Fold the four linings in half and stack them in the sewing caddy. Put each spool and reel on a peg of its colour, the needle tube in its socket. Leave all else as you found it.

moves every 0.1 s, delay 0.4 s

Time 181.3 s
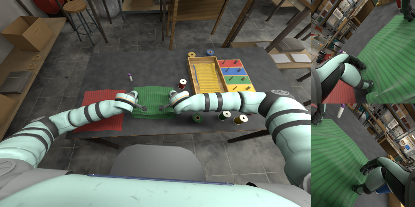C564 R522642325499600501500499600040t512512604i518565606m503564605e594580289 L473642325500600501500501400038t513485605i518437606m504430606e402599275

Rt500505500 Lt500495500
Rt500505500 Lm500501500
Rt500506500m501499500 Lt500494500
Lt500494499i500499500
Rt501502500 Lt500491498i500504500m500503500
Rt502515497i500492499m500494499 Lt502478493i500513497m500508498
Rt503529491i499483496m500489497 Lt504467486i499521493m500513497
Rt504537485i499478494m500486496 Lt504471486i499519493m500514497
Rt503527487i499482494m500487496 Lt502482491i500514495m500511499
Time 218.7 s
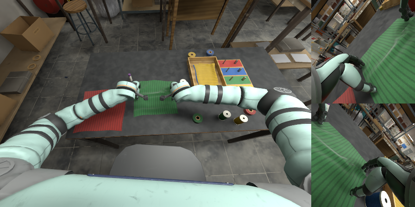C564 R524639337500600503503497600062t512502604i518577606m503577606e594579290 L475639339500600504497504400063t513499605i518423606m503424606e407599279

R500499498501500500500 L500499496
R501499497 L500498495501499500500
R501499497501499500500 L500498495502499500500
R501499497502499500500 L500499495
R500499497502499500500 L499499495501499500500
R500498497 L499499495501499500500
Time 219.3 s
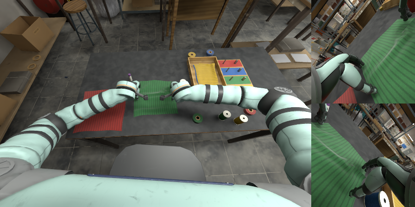C564 R524638337500600503503497600066t512500605i518579605m503579605e594579290 L475638339500600504497504400066t513501605i518421605m504422605e407599279

R500498497501499500500 L500499495501499500500
L500499496
R501499498501500500500
hold
hold
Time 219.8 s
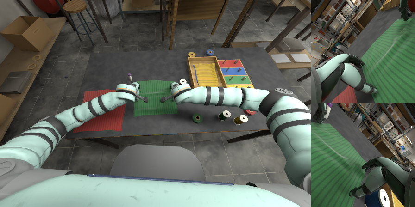C564 R524638336500600506502494600066t512500605i518579605m503579605e595579289 L475638336500600506498506400066t513501605i518421605m504422605e407601276

L500498499
R500500499 L500500499
R500503499 L500503499
R500505499 L500504499
R500504499 L500504499
R500503499 L500504499
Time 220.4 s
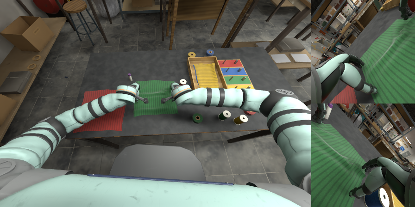C564 R525638335500600507501493600066t512500605i518579605m503579605e595579289 L475638335500600507499507400066t513501605i518421605m504422605e407601276

R500503499 L500503499
R500502499 L500502499
R500501499 L500501499
R500501500 L500501500
L500501501
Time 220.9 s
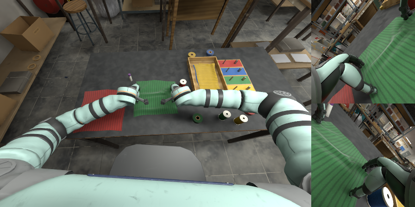C564 R525641335500600507501493600066t512500605i518579605m503579605e595581288 L475641335500600507499507400066t513501605i518421605m504422605e407602275

R500501502 L500500502t500499499
R500501503 L500500504
R500501504t501501500 L500500506501500500500t500497500
R501501504t501503500 L500500507
R501500505t502505501e498497503 L500500507t500496500e501496506
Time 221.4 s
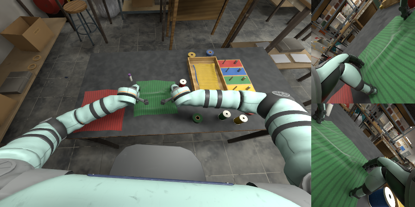C564 R525642336500600507501493600066t512500605i518579605m503579605e594581289 L474642336500600507499507400067t513501605i518421605m504422605e407602276

R501500506t502506501 L500500507t500494500
R500500505t501506501 L500500507t500494501
R500500504t501508501 L500500507
R500500504t501509501 L500500506t500494501
R501500504t501510501 L500500504
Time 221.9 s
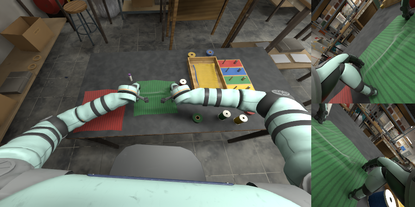C564 R525642338500600507501493600070t512496604i518579605m503579605e594580290 L475642339500600506499506400069t513503604i518421605m504422605e408601278

Rt501510501 L500500503t500492501
Rt501510501 Lt500491501
Rt501510501
Rt501510501 Lt500490501
hold
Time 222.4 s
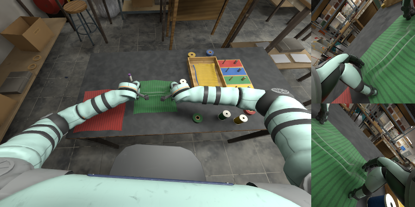C564 R524642340500600506501494600069t513497604i518579605m503579605e593580291 L475642342500600506499506400069t512503604i518421605m504422605e409600280

Rt500510501 Lt501491501
R500500501 L499499500t501491501
R500498500 L499498499t501491501
R500497499499500499500 L500497497499500500500
R500497497497500500500 L500497494497500500500
R500498495497500500500t500499500 L500498491497500500500t500502500
R500499494497500500500t500494499 L500498491497500500500t500506499
R500500495t500493499 L500499493t500507499
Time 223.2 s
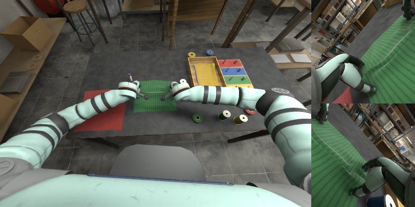C564 R525642340500600507501494600062t513504605i518579605m503579605e593580290 L475642342500600506499506400063t513497605i518421605m504422605e408600279

R500500498499500500500 L500501496499500500500
R500500499t500497500 L500501498499500500500
hold
hold
hold
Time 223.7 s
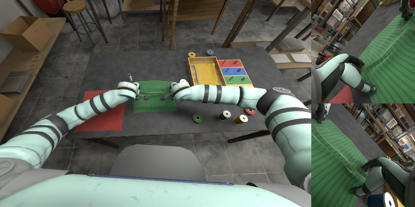C564 R524642338500600501501499600063t513503605i518579605m503579605e593579290 L474641338500600501499501400063t513498605i518421605m504422605e408600278

hold
hold
hold
L500498498
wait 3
Rt500505500i500495500m500495500 Lt500494500i500506500m500505500
hold
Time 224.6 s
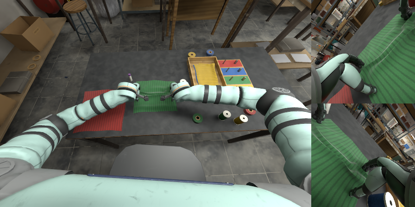C564 R524642337500600501501499600066t513500605i518579605m503579605e593579290 L474642338500600500499500400065t513500604i518421605m504422605e408600278

Rt500505500i500495500m500495500 Lt500494500i500506500m500505500
Rt500505500i500495500m500495500 Lt500494500i500506500m500505500
Rt500505500i500495500m500495500 Li500506500m500505500
Rt500504500i500495500m500495500 Lt499495500i500505500m500505500
Rt500504500i500495500m500495500 Lt499495500i500505500m500505500
Rt500504500i500495500m500495500 Li500505500m500505500
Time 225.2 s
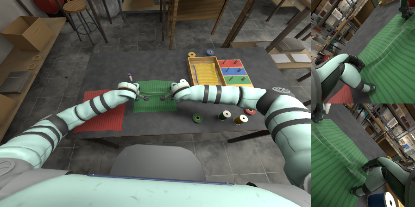C564 R524642338500600501501499600056t513505605i518573605m503574605e593579290 L474642337500600500499500400054t513494604i518428605m504427605e408600278

Rt500504500i500495500m500495500 Lt500496500i500505500m500505500
Rt500504500i500495500m500495500 Lt500496500i500505500m500505500
Rt500504500i500495500m500495500 Lt500496500i500505500m500505500
Rt500504500i500495500m500495500 Lt500496500i500505500m500505500
Rt500504500i500495500m500495500 Lt500496500i500505500m500505500
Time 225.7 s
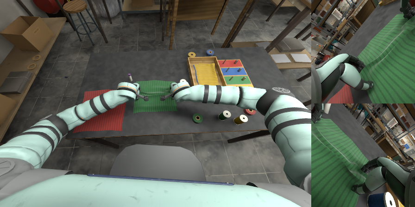C564 R524642338500600501501499600041t513511605i518565605m503566605e593579290 L474642337500600500499500400039t512487604i518436605m504435605e408600278

Rt500504500i500495500m500495500 Lt500496500i500505500m500505500
Rt500505500i500495500m500495500 Lt500496500i500505500m500505500
Rt500505500i500495500m500495500 Lt500496500i500505500m500505500
Rt499505500i500495500m500495500 Lt500496500i500505500m500505500
Rt499505500i500495500m500495500 Lt500495500i500505500m500505500
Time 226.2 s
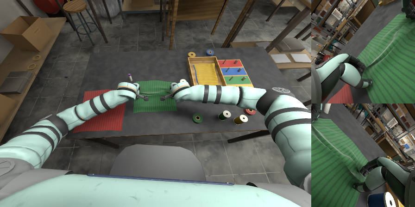C564 R524642338500600501501499600028t513517605i517558605m503558605e593579290 L474642337500600500499500400025t513481604i518444605m504442605e408600278

Rt500505500i500494500m500495500 Lt500495500i500505500m499505500
Rt500505500i500494500m500495500 Lt500495500i500506500m499505500
Rt500506500i500494500m500494500 Lt500495500i500506500m500505500
Rt500506500i500493500m500494500 Lt500495500i500506499m500505500
Rt500506500i500493499m500494500 Lt500495500i500507498m500506500
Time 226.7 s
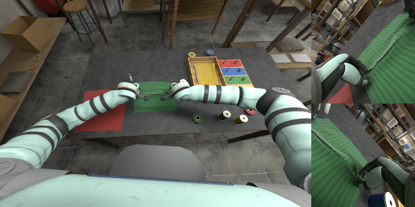C564 R524642338500600501501499600014t513524605i517550606m503551605e593579290 L474642337500600500499500400012t513475605i518451606m504450605e408600278

Rt500507500i500492498m500493499 Lt500494500m500506500
Rt500508498m501495498 Lt500494499m500506499
Rt502523491i498485493m501489494 L500499499t500494499i499503499m500503499
Rt504536482i496478488m502485492 Lt501484494i498510496m501506496
Rt505541477i496475485m502483490 Lt503472487i497518491m502510494
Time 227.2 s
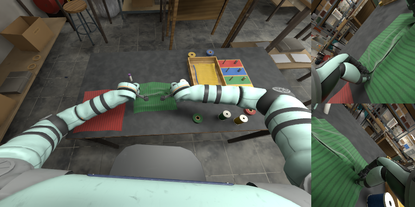C564 R524642338500600501501499600004t513528606i518543606m503546607e593579290 L474642338500600500499500400000t513470605i518458606m503457606e408600278

Rm503485491 Lt505462478i497525486m502514492
hold
Rm502487493
hold
Rt505538478
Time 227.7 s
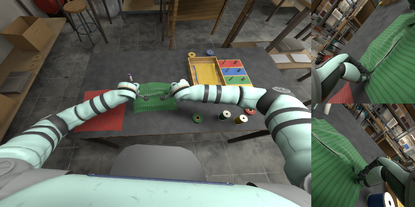C564 R524641338500600501501499600000t513529606i518540605m503542606e593579291 L474642338500600500499500400000t513469605i518458605m502462604e408600278

Li496525485
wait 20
R500498499 L500498499
R500496499 L500496499
R500493499 L500494499
R500491499 L500491499
R500489499 L500489499
R500488499 L500488499
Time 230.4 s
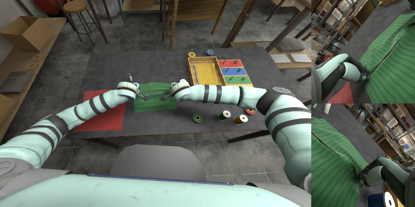C564 R524642337500600501501499600000t513531605i518539605m503540605e593579290 L474641338500600500499500400000t513468605i518458605m503463604e408600278

R500488499t505538478 L500487499
R500487499e501491504 L500487500e500495506
R500489499 L500490500
R500493499 L500493499
R500496499 L501495498
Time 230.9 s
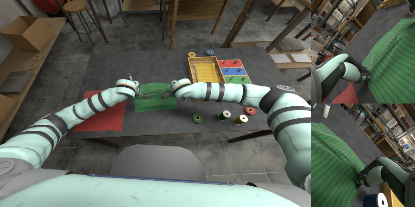C564 R525637337500600501501499600000t513531605i518539605m503539605e594577291 L474637337500600500499500400000t513468605i518458605m503463604e408600279

hold
hold
hold
R500494499 L500495500
R500489499 L500490500
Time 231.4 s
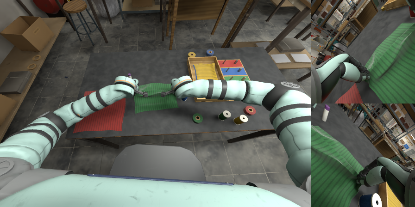C564 R524633337500600501501499600000t513531605i518539605m503539605e595574292 L474633337500600500499500400000t513468605i518458605m503463604e407598280

R500484499 L500484499
R500479499 L500479499
R500475499 L500475499
R500473499 L500472499
R500471499 L500471499
R500471499 L501471499
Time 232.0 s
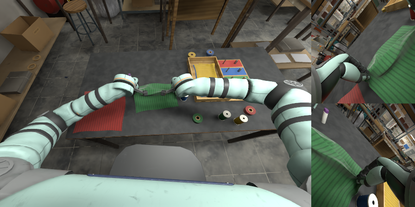C564 R524629337500600501501499600000t513531605i518539605m503539605e595572292 L474629338500600500499500400000t513468605i518458605m503463604e408598281

R500471499e501481505 L500471499e503489513
R500472499e501480505 L500472499
R500474499 L500474499
R500477499 L500477499
R500482499 L500482499
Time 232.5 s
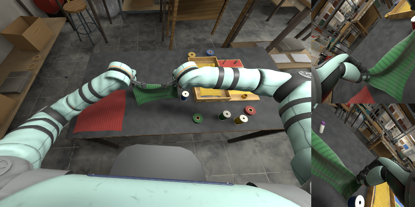C564 R524615337500600501501499600000t512531605i518539605m503539605e597565294 L474615337500600500499500400000t513468605i518458605m503463604e409595285

R500488499 L501488499
R500493499 L500493499
hold
hold
hold
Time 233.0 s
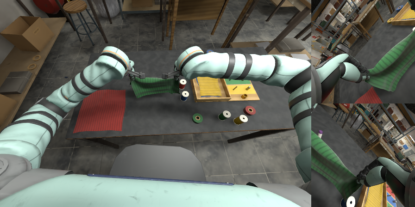C564 R524603337500600501501499600000t512531605i518539605m503539605e597556296 L474603337500600500499500400000t513468605i518458605m503463604e410589290

hold
hold
hold
hold
hold
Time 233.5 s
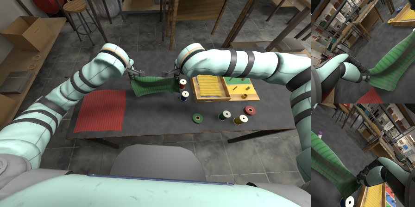C564 R524601337500600501501499600000t512531605i518539605m503539605e597555296 L474601337500600500499500400000t513468605i518458605m503463604e410588291

hold
R500502500 L500501497
R501506502 L500504495
R500511504 L501508493
R500515505 L501511491
R499517505 L501513491
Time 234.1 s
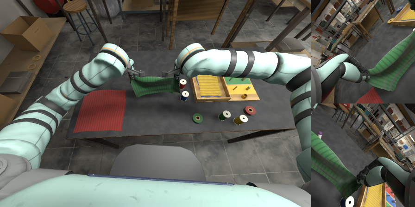C564 R524601337500600501501499600000t512531605i518539605m503539605e597555296 L474601337500600500499500400000t513468605i518458605m503463604e410588291

R499518505 L500513491
R500518504500500500500 L500513493
R500516501 L500511496
R500513497 L501510500
R500510493 L501509504
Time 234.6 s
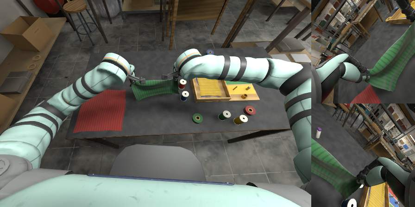C564 R524608340500600500501500600000t512531605i518539605m503539605e596560296 L474607334500600500499500400000t513468605i518458605m503463604e409592288

R500507489 L500509507
R499505485 L500508508
R499504483 L499507509
R500503484 L499507509
R500502486 L500506507
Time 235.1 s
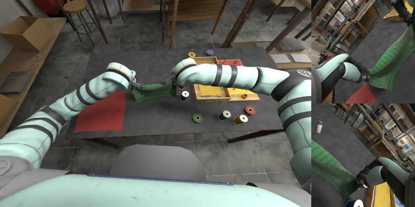C564 R524617340500600500501500600000t512531605i518539605m503539605e596566295 L475614334500600500499500400000t513468605i518458605m503463604e408595285

R500501489 L501505506
R500500493 L501502503
R500499497
hold
hold
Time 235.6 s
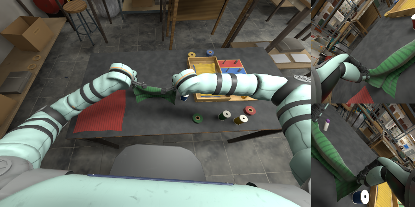C564 R524620332500600501501499600000t512531605i518539605m503539605e597569293 L474619339500600500499500400000t513468605i518458605m503463604e408595285

hold
R500501500 L500501502
R500505500 L500504505
R500509501 L501508509
R500513503 L502511512
R500515505 L502513515
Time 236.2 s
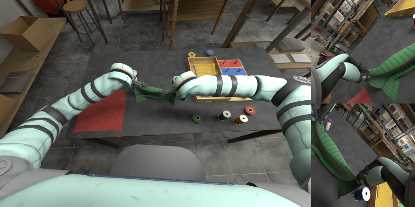C564 R524621331500600500501500600000t512531605i518539605m503539605e597569293 L475620340500600500499500400000t513468605i518458605m503463604e409595285

R500516506 L502514516
R501516507e497505500 L502515515
R501515507 L502516515
R500513508 L502515514
R500512508 L502513512
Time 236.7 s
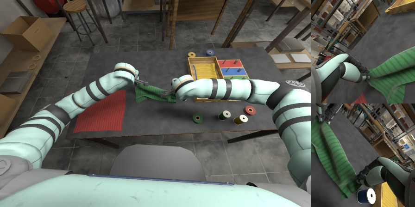C564 R524628333500600500501500600000t512531605i518539605m503539605e596573292 L475626347500600500499500400000t513468605i518458605m503463604e411595286

R501511506 L502512510
R501508505 L501510508
R500505504 L501506505
R500502502 L501503503
L500501501
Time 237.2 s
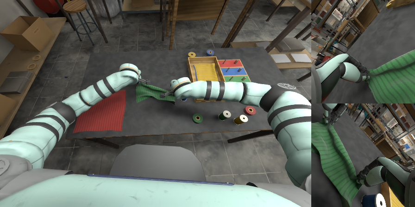C564 R524636338500600500501500600000t512531605i518539605m503539605e594576292 L477635355500600500499500400000t513468605i518458605m503463604e415595288

L500499500
R500499499
hold
Rt505537479i496477486 Li496524486
Rt503527487i498487493m501497497 Lt503474487i498515492m501502497
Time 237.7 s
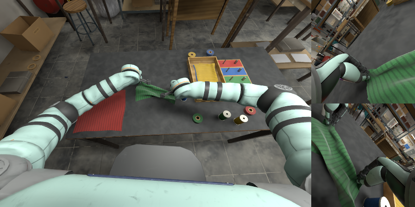C564 R524639339500600500501500600000t512531605i518539605m503539605e593577291 L477639357500600500499500400000t513468605i518458605m503463604e416595289

Rt501504497i500508501m500512501 Lt501497497i499496499m500485502
Rt500487499i500519501m500519501 Lt500514500i500483501m500474503
Rt501483500i499519501m501516500 Lt500518500i500481500m499478501
Ri499517499m501514499 Li500484499m499487499
Rt500493500i500508499m500507499 Lt500507500i500493499m500496499
Ri500502499m500503500 Li500498500
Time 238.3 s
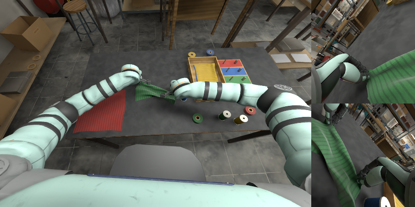C564 R524639339500600500501500600000t512533604i518544605m503546605e593577291 L477639358500600500499500400000t513467604i517455605m504456605e416595289

hold
hold
Li500501500
hold
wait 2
R500498499
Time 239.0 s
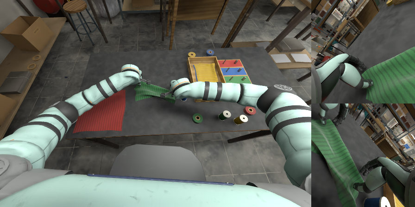C564 R524639339500600500501500600033t513517604i517562605m504562605e593577291 L477639358500600500499500400033t513484605i518438605m504438605e416595289

R500496499 L500496499
R500494499 L500494499
R500492499 L500492499
R500489499 L500490498
R500488497500501500500 L500488496500499500500
R500488495500502500500 L500488492
R499489491500505500500 L499490483500499500500e495500497
R498492486500508500500 L499492475500498501500
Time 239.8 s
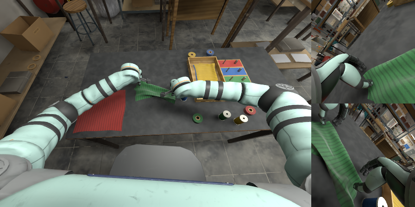C564 R524637339500600500501500600033t513517604i517562605m504562605e593576292 L477637357500600500499500400033t513484605i518438605m504438605e416595289

R498495484500509500500e495503501 L499495471500497500500
R499497484500509500500 L499497471
R499500485500509500500 L499500472499498500500
R499502486500508500500 L499503475499498501500
R499502489500506500500 L500503481500498501500
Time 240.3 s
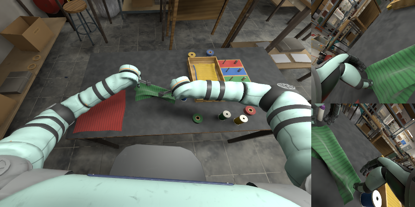C564 R524632335500600500510500599033t513517604i517562605m504562605e593576292 L477632349500600501502501400033t513484605i518438605m504438605e414596287

R499502493500504499500 L500502487
L500501493
hold
R500499499
L500498499
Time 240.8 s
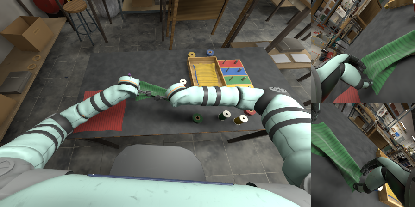C564 R523633328499600501524499597033t513517604i517562605m504562605e591580291 L476633337500600501506501400033t513484605i518438605m504438605e412601280

hold
R500501499 L500502499
R500504499 L500506499
R500506499 L500509500
R500508499 L500511500e499499501
R500508499 L500511499
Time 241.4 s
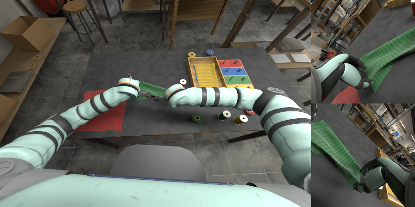C564 R523634328500600500525499597033t513517604i517562605m504562605e590580291 L476633336500600500506500400033t513484605i518438605m504438605e411602279

R500507499 L501509500
R501506499 L501507499
R501504499 L500505499
R500502499 L500504499
R500502499 L500503499
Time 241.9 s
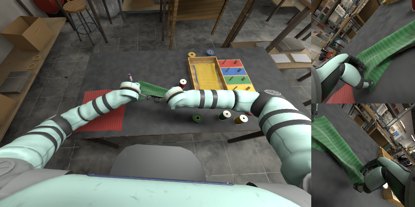C564 R523638328500600500525500597033t513517604i517562605m504562605e590582290 L476640336500600500506500400033t513484605i518438605m504438605e411602278

hold
Lt500499500
hold
hold
Rt500505500i500497500m500495500 Lt500495500i500505500m500505500
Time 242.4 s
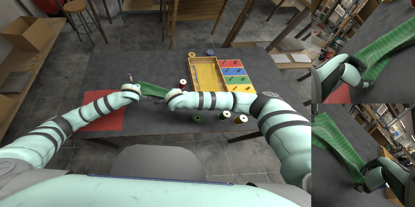C564 R523641328500600500525499597033t513517604i517562605m504562605e589584290 L476642336500600501506501400033t513484605i518438605m504438605e411603278

hold
Ri500497500m500495500 Lt500494500i500505500m500505500
Rt500504500i500497500m500495500 Lt500494500i500506500m500505500
Ri500497500m500495500 Lt500494500i500506500m500505500
Rt500503500i500497500m500495500 Lt500493500i500507500m500505500
Rt500503500i500497500m500495500 L500502499t500493499i500502499m500505500
Rt500503500i500497500m500495500 L500502499499500500500t500493499m500505500
Rt500503500i500497500m500495500 Lt500494499m500505500
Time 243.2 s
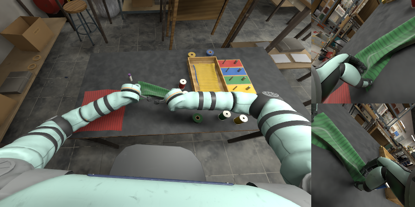C564 R523641328500600500525499597023t513522604i517558605m504556605e589584290 L476642336500600501506501400026t513481605i518441606m504443605e411602278

Rt500504500i500497500m500495500 Li500501500m500505500
Ri500497500m500495500 Lt500494500m500506500
Rt500504500i500497500m500495499 Lt500499500m500506500
Rt500504500i500497500m500494499 Lt501493498i500505499m500504498
Rt500504500i500496500m500495500 Lt502479491i500515495m500508495
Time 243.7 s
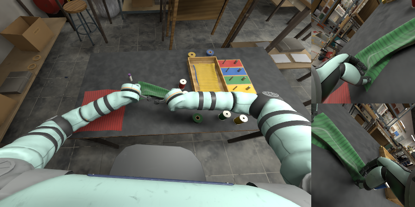C564 R523641328500600500525499597012t513526604i517554605m504548605e589584290 L476642337500600501506501400014t513474605i518443605m504451606e411602278

Rt499504500m500495500 Lt504468483i499521491m501512493
Rt499505500i500496501 Lt504471483i499519491m501511494
Rt500507499i500496500m500497499 Li499517492
Rt500504499i500493500
Rt500503499i500492499
